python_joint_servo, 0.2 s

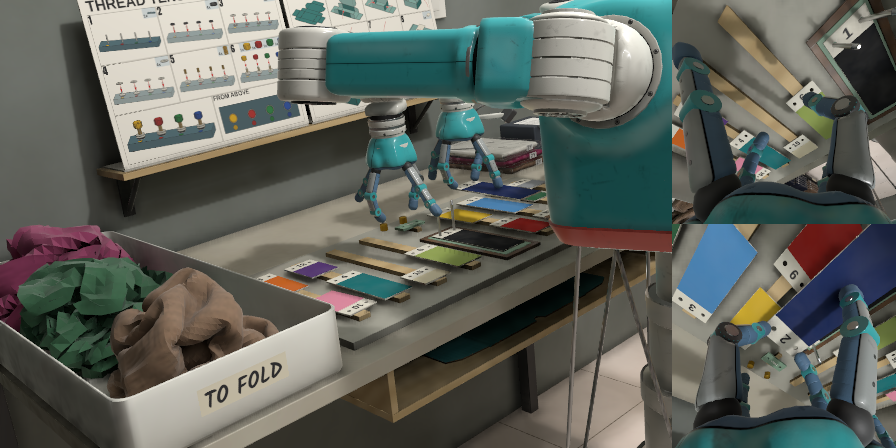R joints 82 44 -74 106 88 -87 -1, 427 -124 105, 0 -1 -100, 18 98 -1, 42, tips 0 -28 123, 76 0 122, 0 27 123, -76 0 121. L joints 93 31 -86 90 -85 77 -25, 456 47 96, 0 -1 -100, -20 -98 1, 57, tips 0 36 124, 94 0 111, 0 -35 123, -91 0 113. Torso joints 413. Base. Camera -318 1101 456, 63 -73 -27, -77 -62 -13
right.servo_j([1.430, 0.767, -1.298, 1.846, 1.531, -1.512, -0.026])
right.gripper.move(0.042)
right.move_thumb(0.000, -0.028, 0.123)
right.move_index(0.076, 0.000, 0.122)
right.move_middle(0.000, 0.027, 0.123)
right.move_ring(-0.076, 0.000, 0.121)
left.servo_j([1.616, 0.541, -1.494, 1.563, -1.487, 1.350, -0.442])
left.gripper.move(0.057)
left.move_thumb(0.000, 0.036, 0.124)
left.move_index(0.094, 0.000, 0.111)
left.move_middle(0.000, -0.035, 0.123)
left.move_ring(-0.091, 0.000, 0.113)
torso.move(0.413)
base.move(0.000, 0.000, 0.000)

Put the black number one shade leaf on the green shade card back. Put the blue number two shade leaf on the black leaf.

right.servo_j([1.468, 0.629, -1.298, 1.723, 1.527, -1.524, -0.008])
right.gripper.move(0.027)
right.move_thumb(0.000, -0.014, 0.117)
right.move_index(0.075, 0.000, 0.121)
right.move_middle(0.000, 0.008, 0.115)
right.move_ring(-0.075, 0.000, 0.121)
left.servo_j([1.573, 0.668, -1.505, 1.636, -1.506, 1.333, -0.503])
left.gripper.move(0.058)
left.move_index(0.096, 0.000, 0.108)
left.move_ring(-0.095, 0.000, 0.110)
